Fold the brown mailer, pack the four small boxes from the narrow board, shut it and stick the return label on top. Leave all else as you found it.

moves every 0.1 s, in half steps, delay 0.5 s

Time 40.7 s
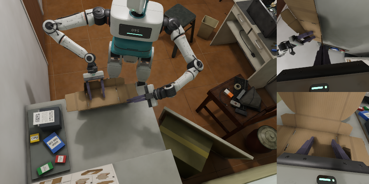C559 R472819420522564427404500471076e394753503 L519788404414550491529535411002e628768464

L477530555469500485500
L483528540478500489500
L488524523489500492500
L499508487516502499500e503470490
L513492448541502508500e520432490
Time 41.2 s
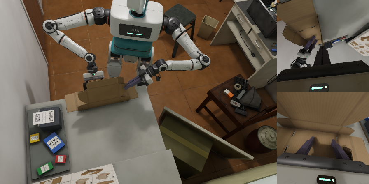C559 R471819420522564427404500471076e394753503 L512787428423550460528471408002e636766470

L522486422555500513500
L524492416557498514500e503470492
L524500413557496514500e482512487
L523512411561496515500e464532478
L524522409567498517500
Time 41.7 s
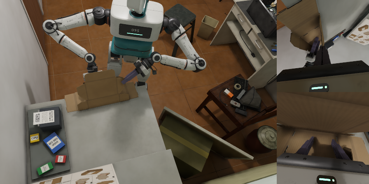C559 R472819420522564427404500471076e394753503 L510789435425548454527458413002e634769469

L523530418567500517500
L519536427561498515500
L515534442549498511524
L506520468526498504500
R496522502
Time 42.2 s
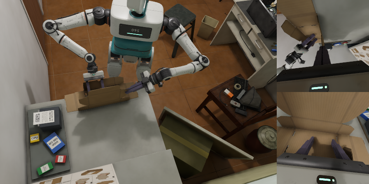C559 R472819420522564427404500471076e394753503 L516785414417552481528511405002e634765467

hold
hold
hold
L510500497503500500500
L531490495512500504500
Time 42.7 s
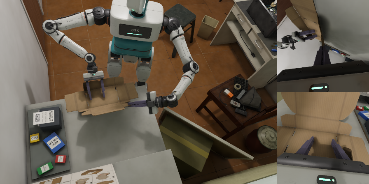C559 R471819420522564427404500471076e394753503 L521792398410543505523558421002e619770459

L549480491516500505500
L557476490510500503500
L550486499493506492474
L532518521470518470500
L515544533451528452500
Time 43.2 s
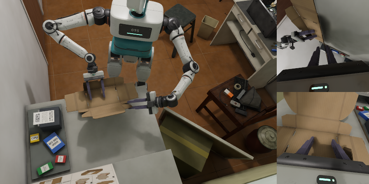C559 R472819420522564427404500471076e394753503 L522792398410544505524558422026e619769459

R493522502 L511552535443532446500
L515552533443532446500
R494522501 L516550532443530446500
L516548529443530446500
L516544529444532444500
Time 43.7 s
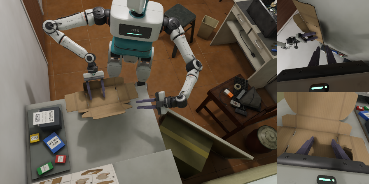C559 R472819420522564427404500471076e394753503 L534789399414551509523553419015e624765460

L513534522453526453500
L505518511475514477500
L502506501495504494500
hold
hold
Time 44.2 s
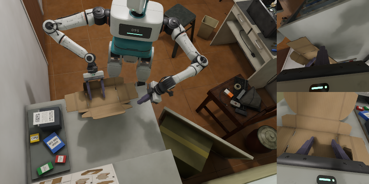C559 R472819420522564427404500471076e394753503 L538803408451586488507491401000e630757462

R493522502 L496502499
hold
L486516499
R496522502 L471532499
L461540499
